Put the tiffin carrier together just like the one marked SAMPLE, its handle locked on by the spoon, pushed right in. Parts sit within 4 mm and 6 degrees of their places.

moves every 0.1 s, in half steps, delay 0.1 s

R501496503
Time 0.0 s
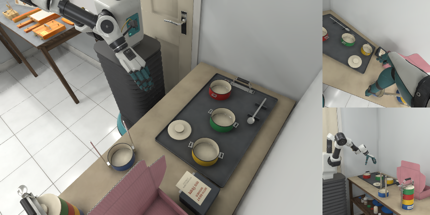C550 R467633399500600500574500433096t515488623i521606624m504606625r487607622l472604602e376555440

B495499502
B482497507
B467495513
B455494517
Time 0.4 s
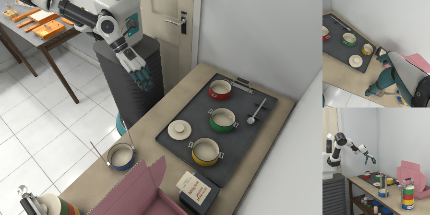C550 R466634401499600501575501434096t515488623i521606624m504606625r487607622l472604602e374556442

B451493518
B455493517
B468495512
B485498506
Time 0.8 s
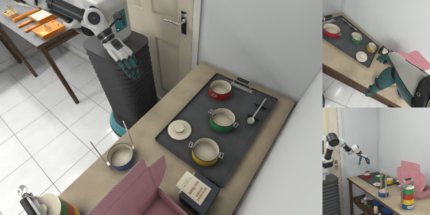C550 R452632416501600500578499438096t515488623i521606624m504606625r487607622l472604602e361556450

hold
hold
hold
hold
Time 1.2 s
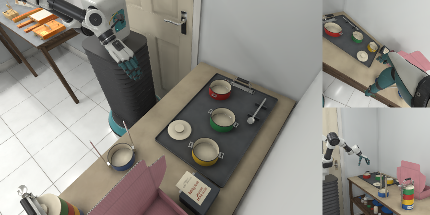C550 R454634415499600500579501438096t515488623i521606624m504606625r487607622l472604602e361555451

hold
hold
hold
hold
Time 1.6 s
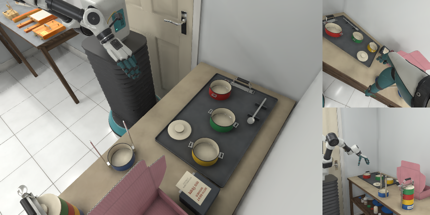C550 R452633416500600500579500438096t515488623i521606624m504606625r487607622l472604602e359556451

hold
R502496501498498499500
R503494499496496500500
R503492497493492501500
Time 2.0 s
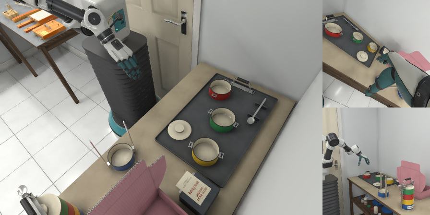C550 R453633415500600499579499439096t515488623i521606624m504606625r487607622l472604602e359556451

R507488494488486502500
R511486489484482502500
R513484486480478502500
R514482482478474501500
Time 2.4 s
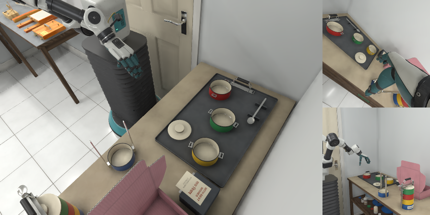C550 R454631413499600490585496448096t515488623i521606624m504606625r487607622l472604602e359556450

R515478480473470502500
R516476477468468504500
R517474475464466504500
R520472474460462507500
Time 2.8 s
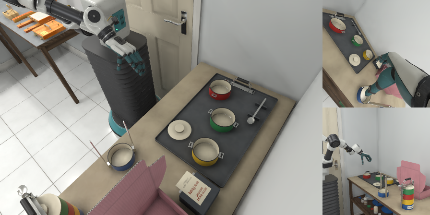C550 R457627407501595470595489469096t515488623i521606624m504606625r487607622l472604602e358558448

R521470472456460507500
R519466469451458508500
R520462467446458510500
R520460467441456512500
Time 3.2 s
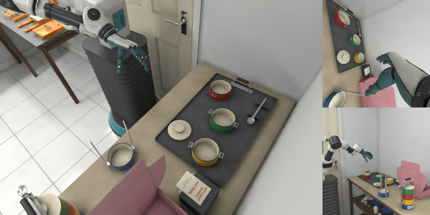C550 R462620399509581442600490502096t515488623i521606624m504606625r487607622l472604602e357562444

R522458468438456513500
R522456468434456513500
R521454470428458515500
R518454473425460518500
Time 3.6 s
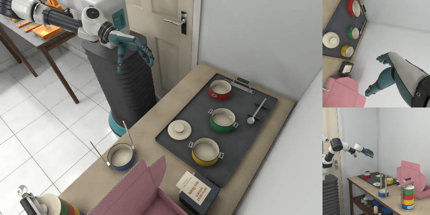C550 R467611391525550417594509533096t515488623i521606624m504606625r487607622l472604602e356567440

R516452477420460521500
R517454481417462522500
R515456485415464523500
R515460489411466526500
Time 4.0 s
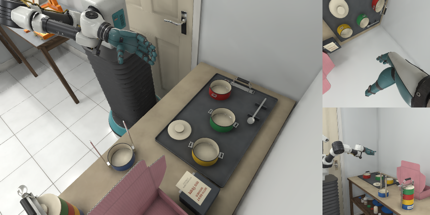C550 R471600385545504411579546542096t515488623i521606624m504606625r487607622l472604602e354573435

R513464495410468527500
R511470500408470528500
R509476504405472530500
R508486508404476531500
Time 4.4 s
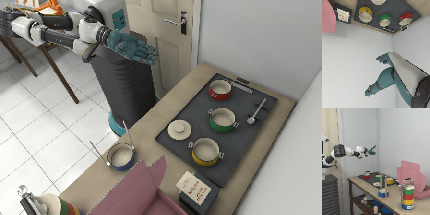C550 R474592385567463435558580515096t515488623i521606624m504606625r487607622l472604602e352580432

R506496511403478531500
R505506513404480533500
R504516512403482535500
R502524512405484536500
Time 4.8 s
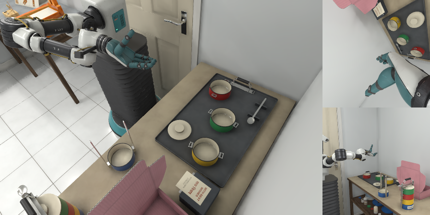C550 R475592388585451479539584463096t515488623i521606624m504606625r487607622l472604602e350588428

R499532508407486537500
R495536502408488537500
R492540494412492539500
R488542482416494541500
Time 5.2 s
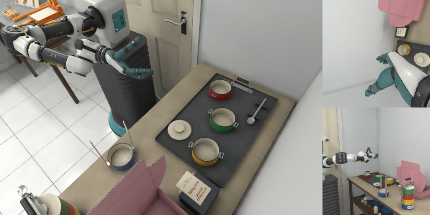C550 R475600390596474514526552419096t515488623i521606624m504606625r487607622l472604602e349595426

R485544470421496543500
R477540458428500543500
R469534444434504544500
R461524432440508544500
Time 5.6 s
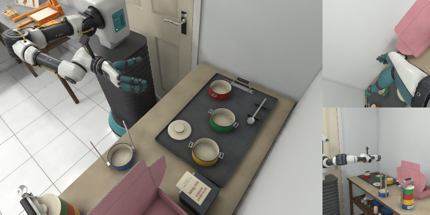C550 R471612382597515520519508402096t515488623i521606624m504606625r487607622l472604602e348599426

R453518420446512545500
R443508413454516543500
R434498409459520541500
R427490406464524539500
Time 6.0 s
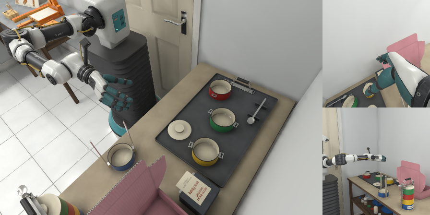C550 R460617364588548499512476404096t515488623i521606624m504606625r487607622l472604602e347598427

R421482408470526535500
R416474415473526532500
R413472422479526530500
R415470429482528527500
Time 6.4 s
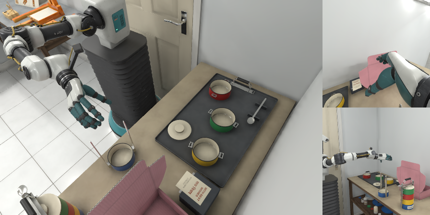C550 R442614343571565473504458409096t515488623i521606624m504606625r487607622l472604602e346596428

R419470440484526523500
R426468449485524520500
R433472459489522517500
R441474469492518514500
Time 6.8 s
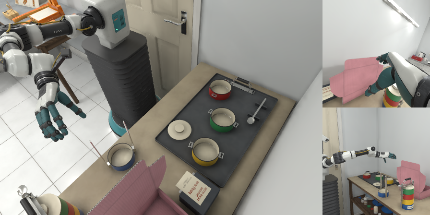C550 R425609329553572455496449414096t515488623i521606624m504606625r487607622l472604602e345594429

R451478477494516510500
R463484485494512508500
R476488490
R490492498498504504500
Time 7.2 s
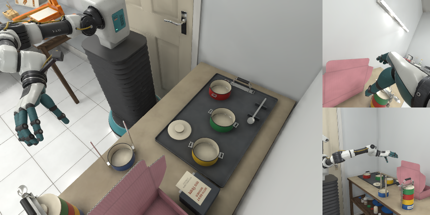C550 R415606324543573447491445417096t515488623i521606624m504606625r487607622l472604602e345593430

hold
hold
hold
hold
hold
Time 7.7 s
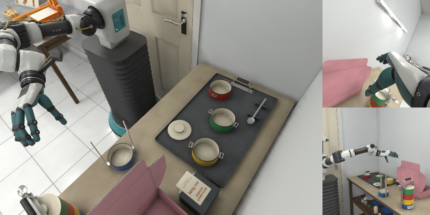C550 R414605323541573446491444417096t515488623i521606624m504606625r487607622l472604602e345592430

hold
R500494506
R501492507
hold
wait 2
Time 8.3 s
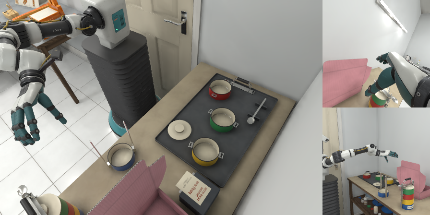C550 R414605324541573446491444417096t515488623i521606624m504606625r487607622l472604602e345592430

hold
R500496504500500496500
R503494503500498489500
R507492503501498483500
R512488503503498473500
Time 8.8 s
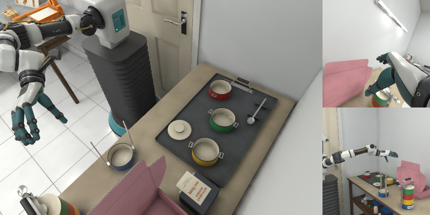C550 R415604324545571446489445417096t515488623i521606624m504606625r487607622l472604602e344593430

R516482503503496462500
R517476501503494451500
R517470501504492443500
R514464502506492433500
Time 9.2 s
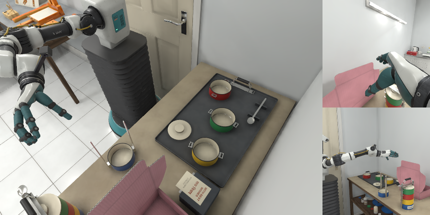C550 R419600324566556450476452415096t515488623i521606624m504606625r487607622l472604602e343598429

R513456501508492425500
R508450501508490414500
R499444502509488406500e506576481
R489442500510486398500e513582484
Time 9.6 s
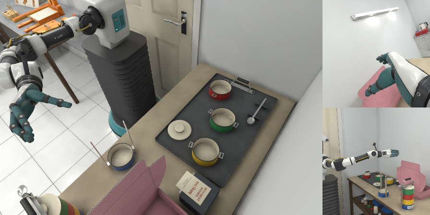C550 R421590323589514457461476411096t515488623i521606624m504606625r487607622l472604602e343608427

R477440499510486394500e522578483
R464442498511484385500e529582484
R451454497511482381500
R440466494510480374500
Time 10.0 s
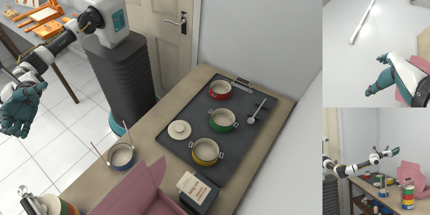C550 R414576322578448466468513406096t515488623i521606624m504606625r487607622l472604602e347624424

R430484492509480369500
R425506488507480369500
R428532485508480367500
R435556484505480363500
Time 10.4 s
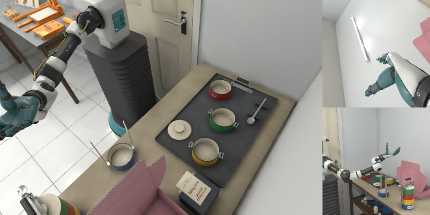C550 R396573318510406468505533406096t515488623i521606624m504606625r487607622l472604602e358640421

R452582484505482365500
R476604485504486367500
R507622488505488370500
R542634494505488374500
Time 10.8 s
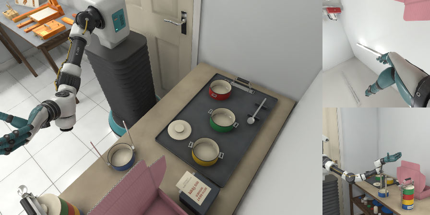C550 R385594314433437461541512410096t515488623i521606624m504606625r487607622l472604602e376651419

R574638501507490379500
R599636511509492386500
R621626523511496392500
R638616534512500399500
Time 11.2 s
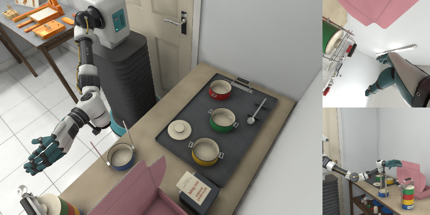C550 R401626313412509454543478412096t515488623i521606624m504606625r487607622l472604602e399656421

R652602546514504404500
R656586557517506412500
R657570566519508419500
R653556575521512429500
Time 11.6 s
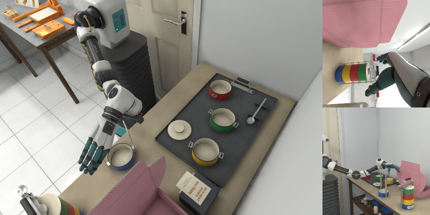C550 R433649323437567461521466408096t515488623i521606624m504606625r487607622l472604602e420656427

R648542582523512436500
R638528584523512445500
R626520583522512453500
R615512583522510459500
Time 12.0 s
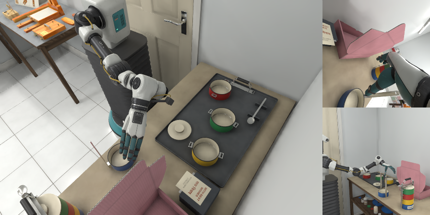C550 R465660340470593478499477403096t515488623i521606624m504606625r487607622l472604602e436652434

R599504579521510465500
R583498572518508473500
R571498564516508478500
R556496554514506482500
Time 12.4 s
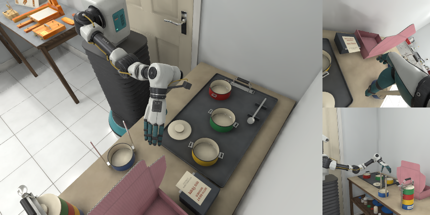C550 R486662356491599492489491401096t515488623i521606624m504606625r487607622l472604602e446648441

R543494542512504488500
R529494529508504492500
R514494519504502495500
hold
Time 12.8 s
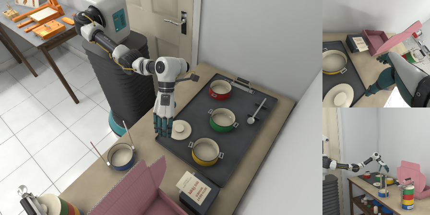C550 R495661363499600500485500401096t515488623i521606624m504606625r487607622l472604602e450645444

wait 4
R499496502
hold
hold
R498496504500502500500
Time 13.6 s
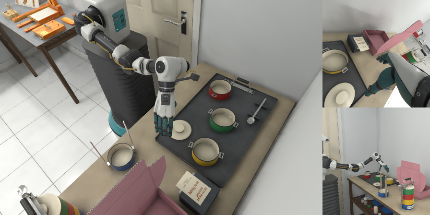C550 R495661363500600500485500401096t515488623i521606624m504606625r487607622l472604602e450645444

R499496508500508500500
R503498514498516499500
R505508519498524499500
R506520522500530500500
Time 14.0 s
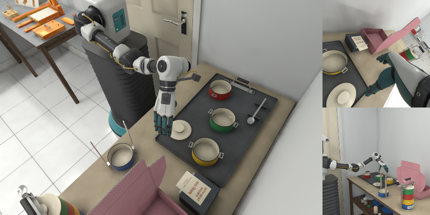C550 R495662365500600500477500403096t515488623i521606624m504606625r487607622l472604602e451644445

R507536525500532500500
R508544523500532500500
R503544519499524502500
R503532514499516502500
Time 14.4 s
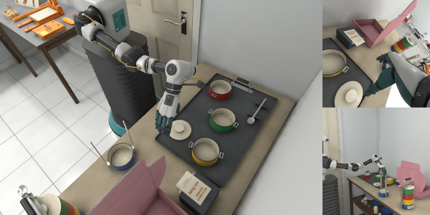C550 R497670369500600500456500410096t515488623i521606624m504606625r487607622l472604602e453644448

R501518509500508500500
hold
hold
R498496504
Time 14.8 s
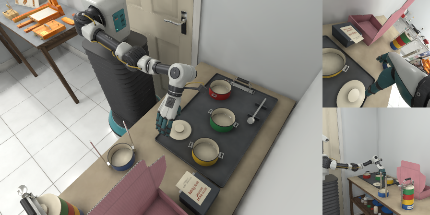C550 R497674370500600500451500413096t515488623i521606624m504606625r487607622l472604602e454644449

hold
Rt500499500i500502500
Rt500493497i500508496m500504498r500502499
Rt498486493i500516491m500510494r500509495l500505497
Rt500480488i500521485m500519487r500515491l499509494
Rt500483487i500518487m500519486r500516489l498516486
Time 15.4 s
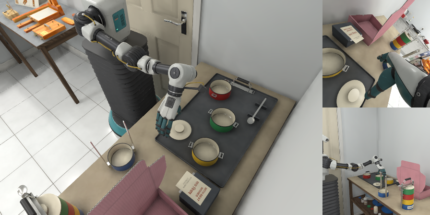C550 R497674370500600500452500413096t514478619i521614621m504613622r487612619l472607601e454644449

Rt500489490i500510490r500515488l498516484
Rt500495494i500505494m500507494
Rt500498497r500506495
Rl499503496
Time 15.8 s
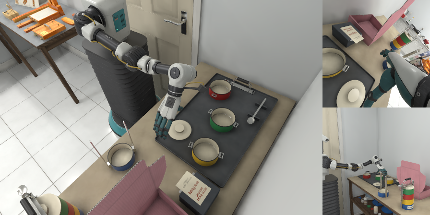C550 R497674370500600500452500413096t515464607i521629608m504630609r487629606l471621588e454644449

Rr500501499l499503496 B502500501
B509499503
B518497506
Rl499503496 B526496509
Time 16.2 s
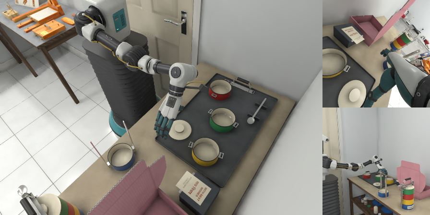C550 R499673369500600499452500412096t515464606i521630607m504631608r487631605l470622587e455644448

B533495511
B537494512
B539494513
B538495513
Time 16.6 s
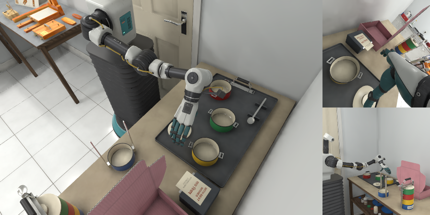C550 R516674361500600500455500411096t515464606i521630607m504631608r487631604l470623586e467643439

B534495511
B528496509
B521497507
B512498504
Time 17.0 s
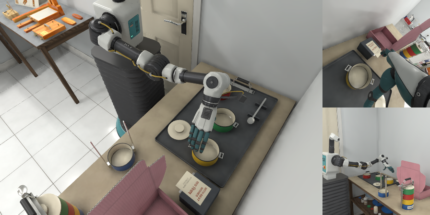C550 R531674354500600500458500409096t515464606i521630607m504631608r487631604l470623586e481644431

hold
hold
hold
hold
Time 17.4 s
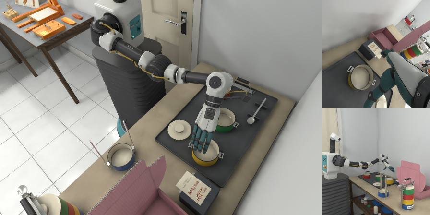C550 R533674354500600500458500409096t515464606i521630607m504631608r487631604l470623586e484645429

hold
hold
hold
hold
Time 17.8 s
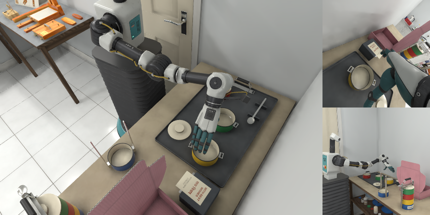C550 R533674353500600500458500409096t515464606i521630607m504631608r487631604l470623586e484644429

hold
hold
hold
R499508502e501508498
R499526502e503532497
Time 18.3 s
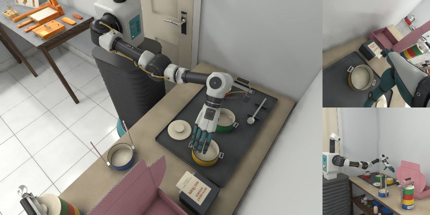C550 R533674353500600500458500409096t515464606i521630607m504631608r487631604l470623586e484644429

R498546504e504554495
R498548504e504560495
R498538504500500500500e506554496
R498522504e507550494
